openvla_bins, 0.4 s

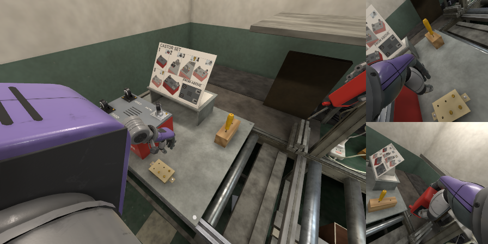R 458 -88 357, -2 44 90, -4 -90 44, 35, tips 18 19 125, 24 70 125, 7 69 125, -10 44 56. L -67 119 613, 1 73 69, -66 52 -55, 18, tips 15 -30 125, 21 -63 125, 4 -63 125, -12 -64 122. Base. Head 37 44. Camera 649, 0 -72 -69

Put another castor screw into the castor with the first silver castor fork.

128 128 128 128 128 128 55 128 128 128 128 128 128 128 128 128 128 128 128 129 183 134 129 120 122 47 128 128 128 128 128 128 128 128 128 128 128 128 128 128 128 128 128
